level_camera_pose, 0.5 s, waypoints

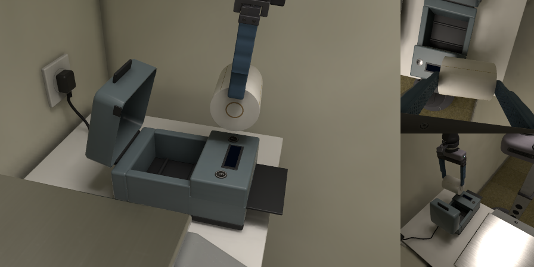R 71 267 588, -9 100 2, 18 0 98, 104. Camera 467, 1 55 84, 100 -2 0
R518567397491600502518500598104

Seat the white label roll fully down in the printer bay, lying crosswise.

R490573384491600503525500597096
